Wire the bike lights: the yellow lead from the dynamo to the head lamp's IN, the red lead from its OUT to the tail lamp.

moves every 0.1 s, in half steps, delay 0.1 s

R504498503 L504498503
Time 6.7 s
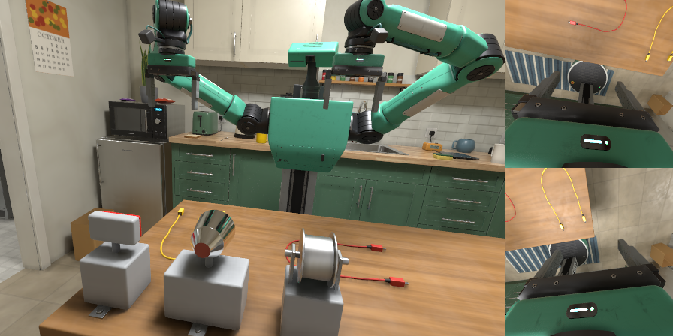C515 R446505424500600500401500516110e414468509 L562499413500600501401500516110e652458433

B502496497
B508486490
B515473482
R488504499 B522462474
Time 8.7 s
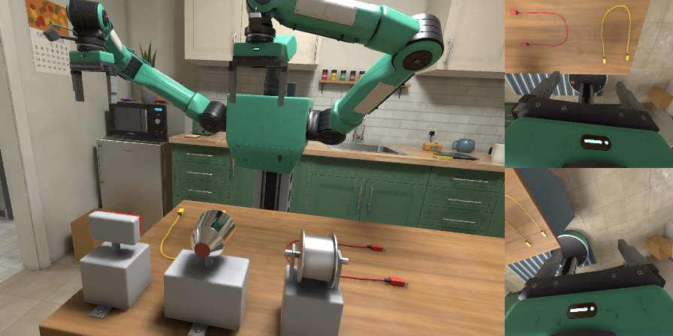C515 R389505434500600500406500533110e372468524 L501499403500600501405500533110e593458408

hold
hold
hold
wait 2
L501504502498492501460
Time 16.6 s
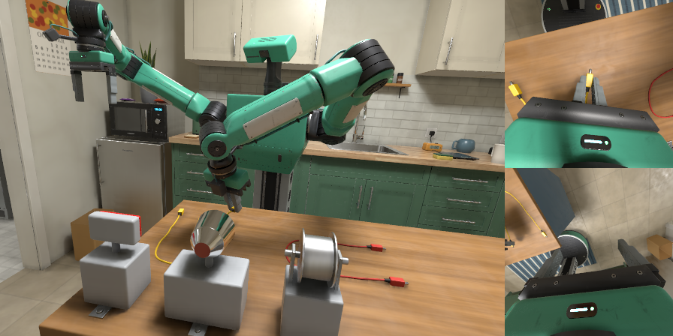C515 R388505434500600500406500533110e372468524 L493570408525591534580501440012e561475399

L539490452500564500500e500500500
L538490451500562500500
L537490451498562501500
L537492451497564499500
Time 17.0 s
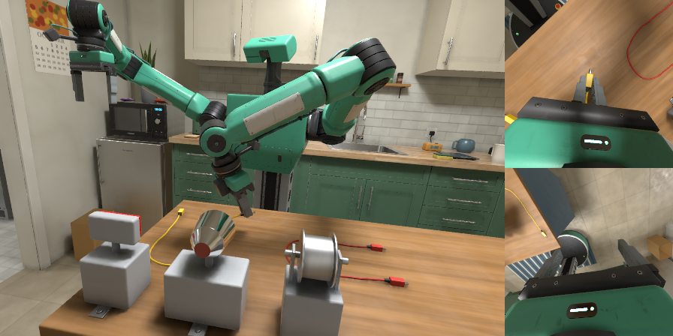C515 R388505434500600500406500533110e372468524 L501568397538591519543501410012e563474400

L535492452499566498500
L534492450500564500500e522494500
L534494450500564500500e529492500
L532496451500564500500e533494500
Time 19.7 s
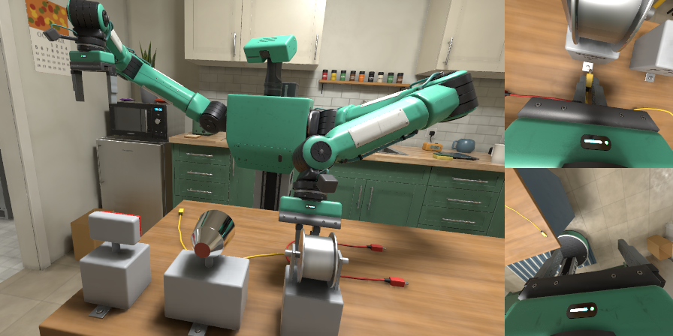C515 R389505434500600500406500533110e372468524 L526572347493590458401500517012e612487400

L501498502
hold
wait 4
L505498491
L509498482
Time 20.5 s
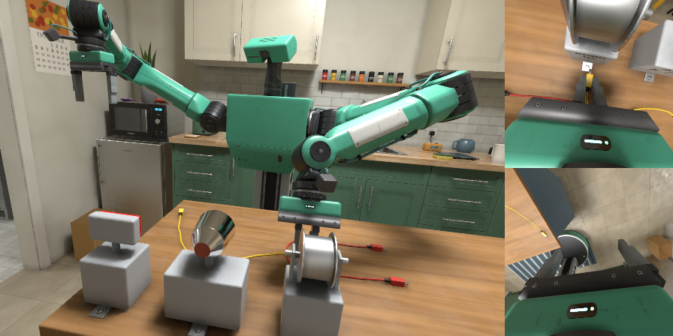C515 R388505434500600500406500533110e372468524 L526572346493590458401500517012e612487400

L507498483
L503498488500498500500
L499498489
L497498490
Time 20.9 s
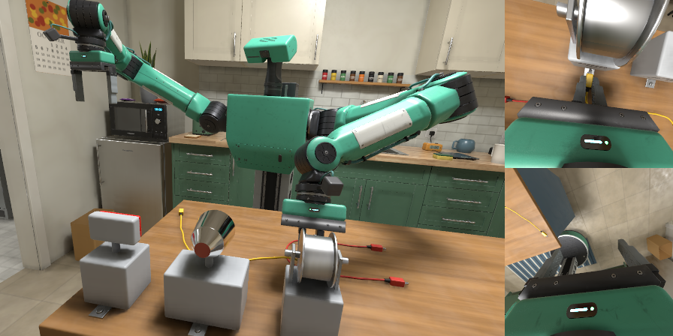C515 R389505434500600500406500533110e372468524 L527572343493590458401500516012e612488399

L497498490
L499498485498500501500
L499498480
L499498479
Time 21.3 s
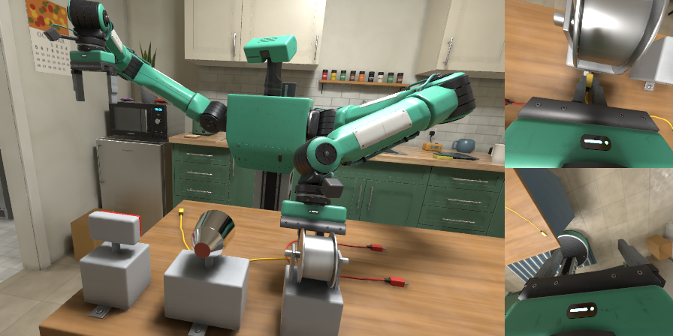C515 R389505435500600500406500533110e372468524 L527572341493591459401500517012e611488399

L499498480
hold
hold
L502498495
L504498503
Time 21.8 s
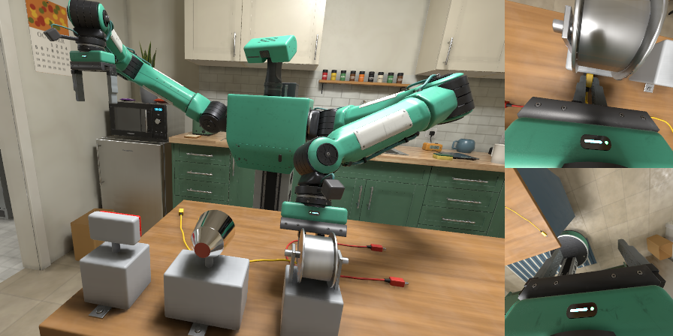C515 R389505435500600500406500533110e372468524 L526572340493591459401500517012e610489399

L504498505
L503498507
hold
hold
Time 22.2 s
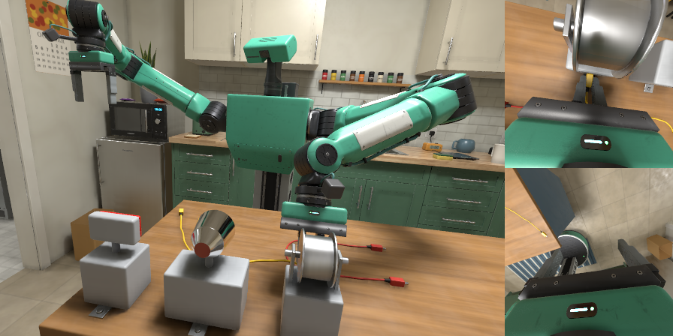C515 R388505434500600500406500533110e372468524 L526572340493590457401500517012e611488399

L502498504502500499510
hold
L503496501
hold
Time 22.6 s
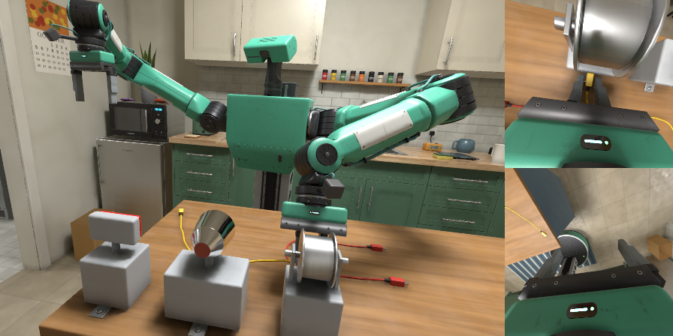C515 R389505434500600500406500533110e372468524 L527572341493590458401500517022e611488399

hold
hold
hold
hold
R509504500498508501460 L502488508
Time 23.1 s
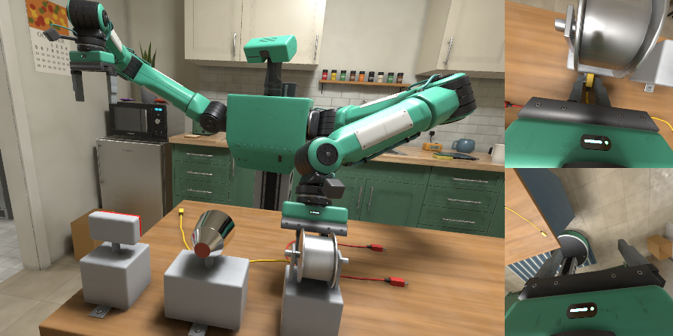C515 R389505434500600500406500533110e372468524 L527572340493591458401500517022e611488399

R518514496496518502460 L504478513
R531528494495534503460 L518464520500492500500
R542540491493550503460e495510485 L536454525500484500500e524474517
R549548487492558506462e497508479 L564454523501468502500e538474524
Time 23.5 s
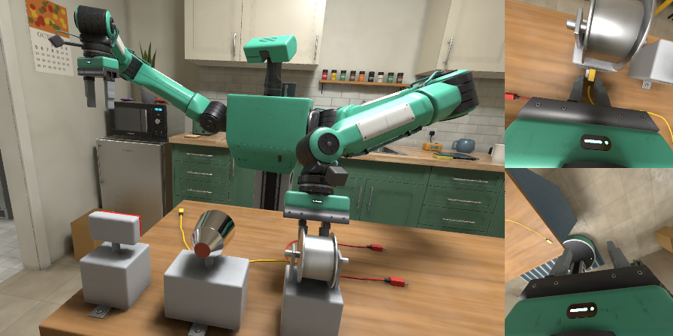C515 R394511433498600497417500555049e372469523 L531564344495590457401500511022e615484402

R551550487492560506500e503498474 L590464517501452502500e544482528
R551550487493560508500e503504465 L602470513500442500500e546492527
R551550487493562508500 L603472515502438499500e550516521
R549552487495562509500 L597472518502438499500
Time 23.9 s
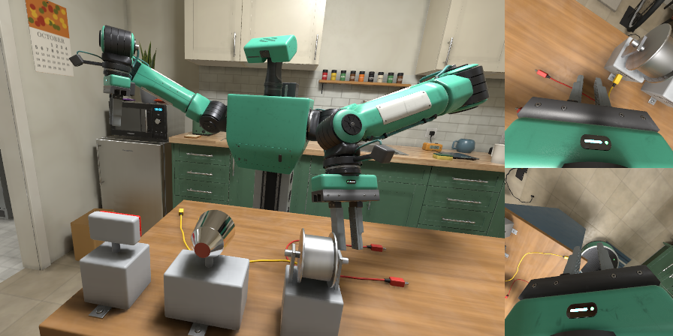C515 R405523429489599494450500587032e373469517 L551557347512591459404499471022e627483408

R550550489495562509500 L592472520502438499500
R551550491495562509500e516498437 L585470526502436499500
R551550491498562510500e519500429 L578468529500436500500
R548552490498562510500e531488425 L568470532499438498500
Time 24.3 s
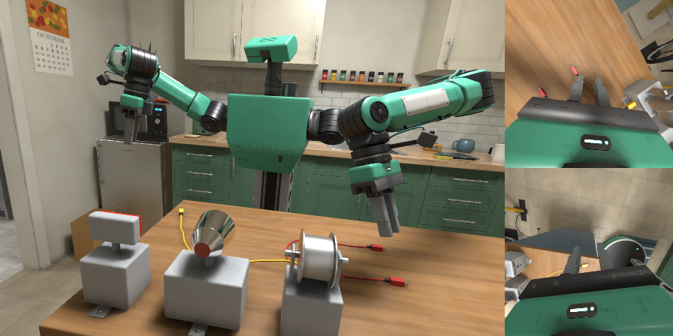C515 R416534427480598500495499600032e377466504 L569551352528591470428499430022e635483413

R551552491500562509500e539482424 L560472529501442497500
R552550493503560510500e544486421 L543480524502456499500
R552552493503562510500e548490419 L526486517502472499500
R552552493503562510500e539512419 L513492509
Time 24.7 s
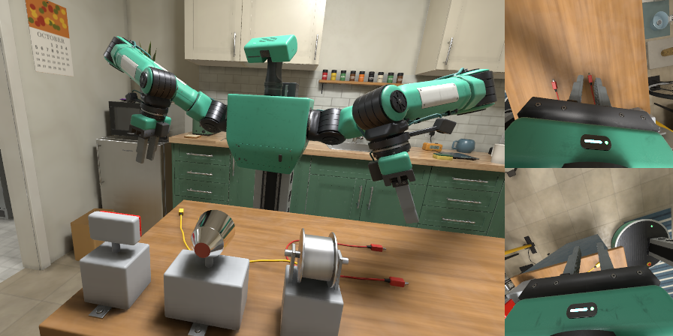C515 R426544425475596510535499594032e384463492 L579547357537591480453500412022e637482415

R552550493504562509500e529532422 L504496503500496500500
R553552495505562506500e533532426 L499498503
R553550495505560506500e541522432
R556548496507560505500e540522436
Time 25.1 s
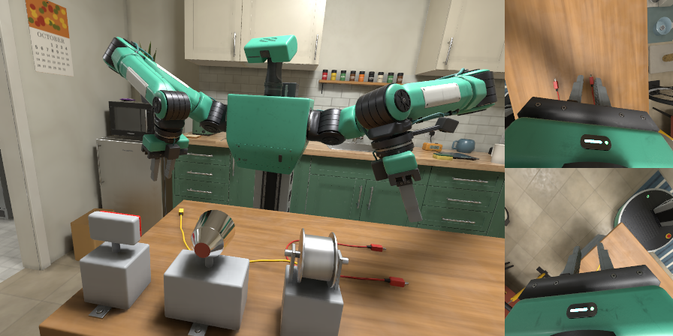C515 R439557423478594527578500563032e395468471 L579546357537591482457500410022e638482416

R553546495507558505500e537526442
R545542496506550504500e529528455
R536534496505540502500e521526465
R526522499504528500500e515520475
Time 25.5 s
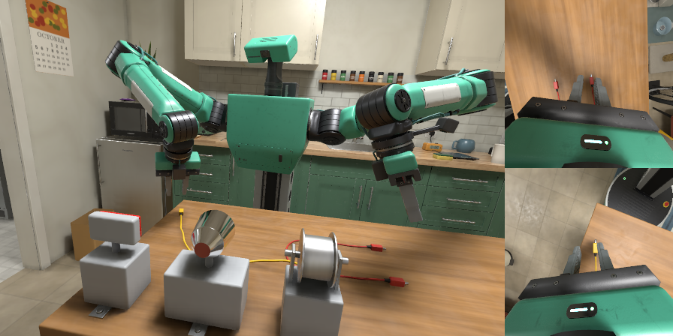C515 R449567421488591539596500529032e401473461 L580547357537591482457500410022e638482416

R515512499502518499500
R507506501
R501500502500502500500
R499498503
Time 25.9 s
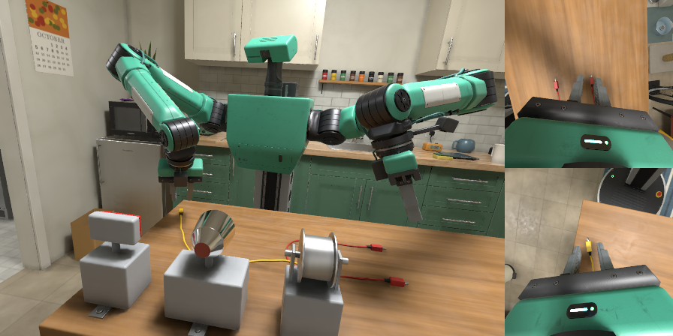C515 R452569421491591541598500521032e402474460 L580546357537591482457500410022e638482416

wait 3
R497498504 L497496504
R496496506
hold
hold
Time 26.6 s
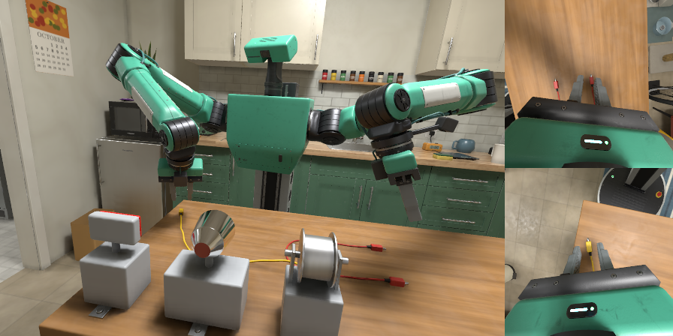C515 R451568421491591541598500522032e402474460 L579546357537591482457500410022e638482416

hold
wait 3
R498510501
R498522501
R496534502e492534488
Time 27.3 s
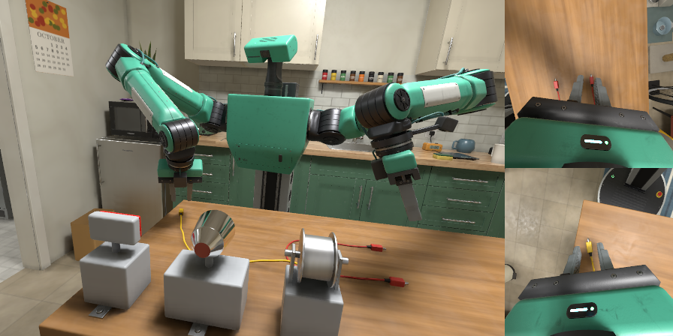C515 R451571421491591541598500522032e402476459 L579546357537591482457500410022e638482416

R496542502499498498500e485550487
R496540502e488546488
R498528501498500501500
R501514502 L499498503
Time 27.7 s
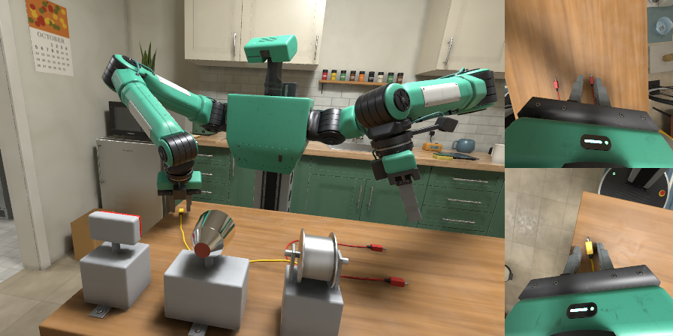C515 R451579421491591541597500522032e400483457 L579546357537591482457500410022e638482416

R502506504
hold
hold
R498498501500500500468
hold
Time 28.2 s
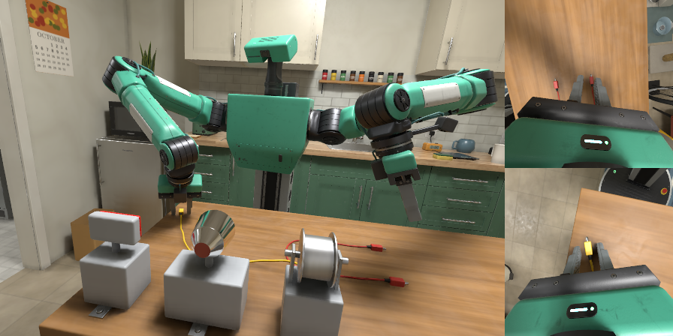C515 R451580421491591541598500522032e400484457 L579546357537591482457500410022e638482416

hold
hold
hold
hold
R499490503
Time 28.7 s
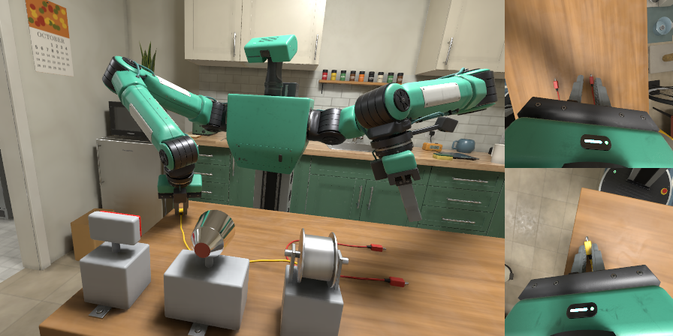C515 R451580421491591541598500522012e400484457 L579546357537591482457500410022e638482416

R499480503500498500500
R504466498500492500500
R508460489500484500500
R517466474500468500500
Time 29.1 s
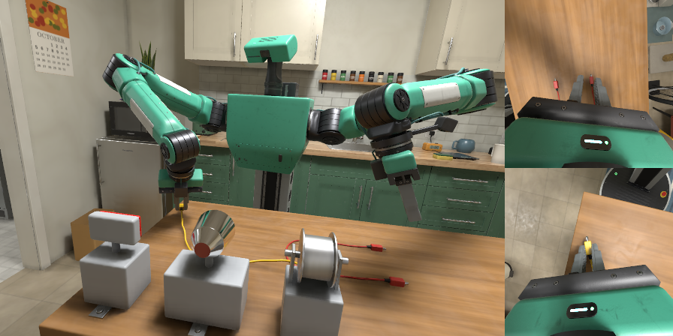C515 R452573420488591540596500528012e401481457 L579546357537591482457500410022e638482416

R527478463500450500500
R531486454500442500500
R532488451500438500500e558500463
R534488450500436500500e557500466
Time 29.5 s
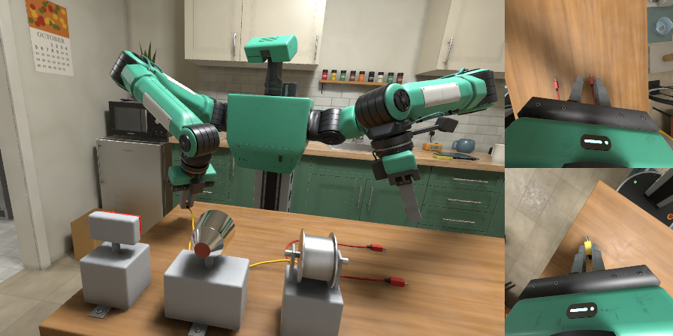C515 R457570411475591534580500560012e409481452 L579547357537591482457500410022e638482416

R534486450499436498500e552500470
R534488450499438498500
R536490450498438501500
R536492450498438501500
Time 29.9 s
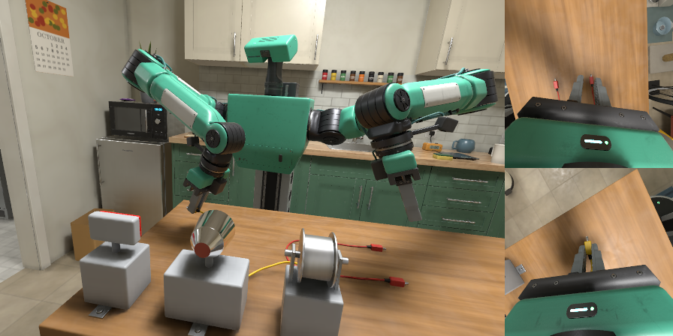C515 R466567398461591516537500593012e423480444 L579546357537591482457500410022e638482416

R536492450500438500500
R537492447499438498500
R538492446497436499500
R539494448497436499500e531500490
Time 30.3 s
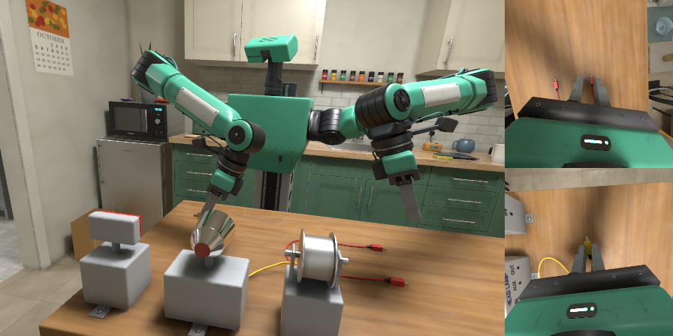C515 R474566387458591499497499600012e429481442 L579546357537591482457500410022e638482416

R540496450500436500500
R542496449500436500500
R541498447497438499500
R542500449497438499500
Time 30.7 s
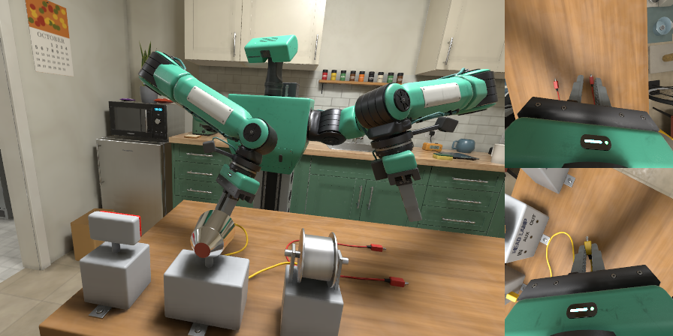C515 R484566374464591477445500584012e435482439 L579546357537591482457500410022e638482416

R543500451499436498500
R541500451499436498500
R539500452497440499500
R533504453497446499500
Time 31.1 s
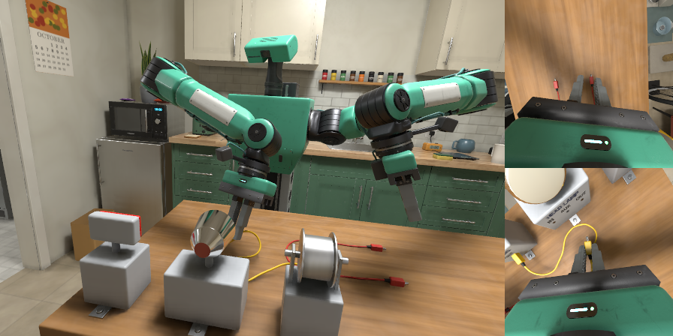C515 R494566363479591463413500549012e436486438 L579546357537591482457500410022e638482416

R527510458500452500500
R518514463500460500500
R509518469499470498500
R501514479497482499500
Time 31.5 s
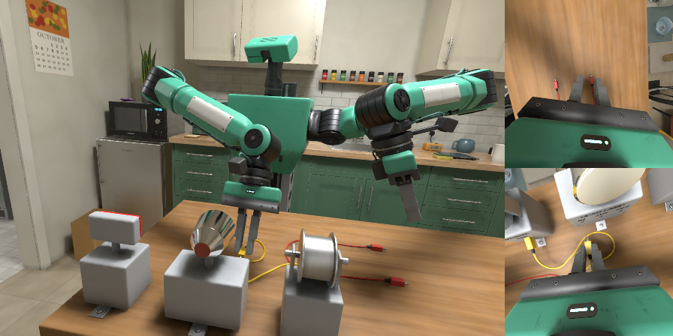C515 R498570354491591459402500521012e436493436 L579546357537591482457500410022e638482416

R497510490498490501500
R498504496500496500500
hold
hold
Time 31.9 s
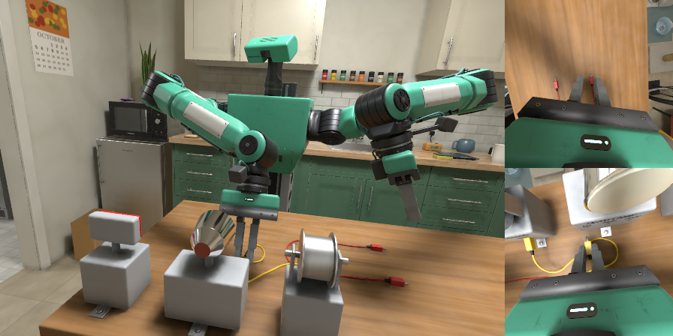C515 R498571352493591458401500517012e436494436 L579546357537591482457500410022e638482416

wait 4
R491496495
R487496486
R489498485
R496498491
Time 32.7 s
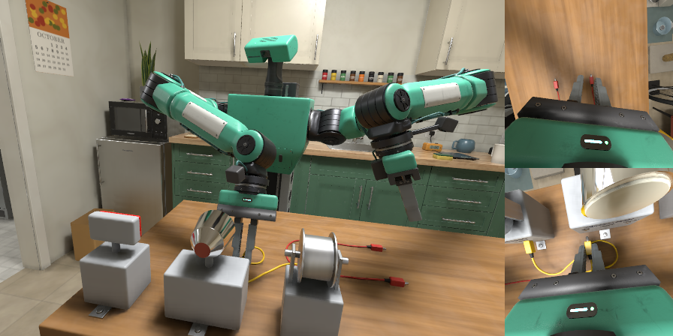C515 R496571350493591458401500517012e436495435 L579546357537591482457500410022e638482416

R498498492
R497498490
R495498489
R495496485
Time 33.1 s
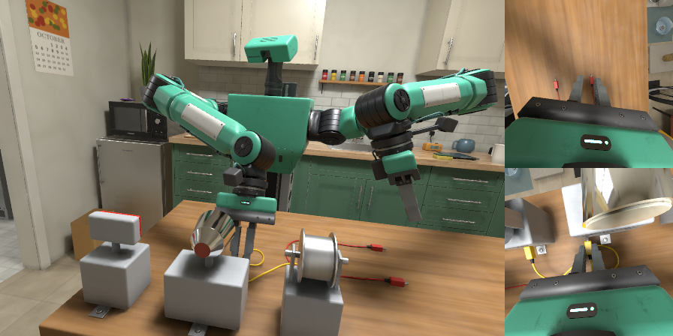C515 R496571348493591458401500517012e437496435 L579546357537591482457500410022e638482416

R493496481
R493498481
R494498483
hold
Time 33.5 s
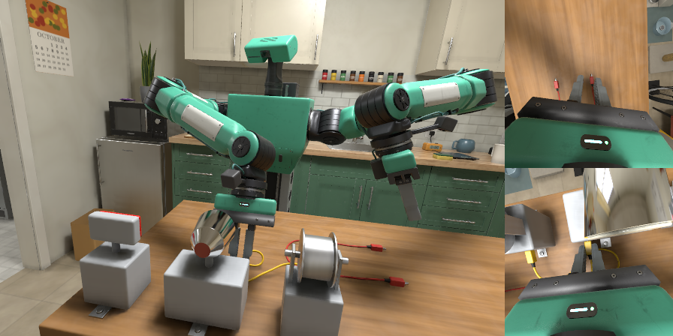C515 R496571346493591460401500517012e439498434 L579546358537591482457500410022e638482416

hold
hold
R497498495
R498498501
R499498503
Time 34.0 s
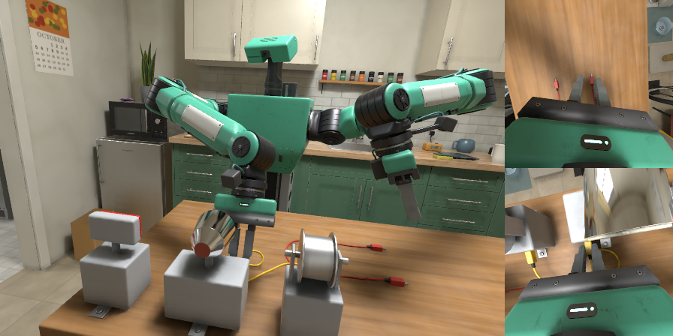C515 R496571346493591459401500517012e439497434 L579546357537591482457500410022e637482416

R500496504
hold
R500496504
hold
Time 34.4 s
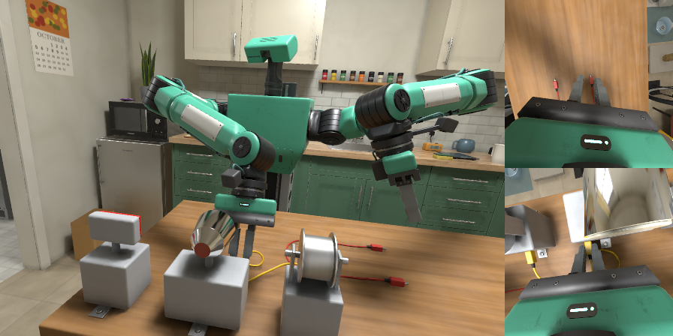C515 R496571346493591458401500517012e438497435 L579546357537591482457500410022e638482416

hold
R499496503500500500510
R498496501
hold
hold
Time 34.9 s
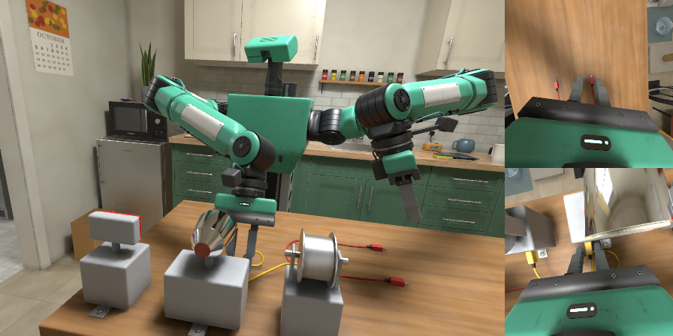C515 R496571345493591458401500517022e438497435 L579546357537591482457500410022e638482416

hold
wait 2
R500490509 L496508502500496500510
R501478515e498480505 L495524498500492500500
R492464524e485468511 L490546494499484498500
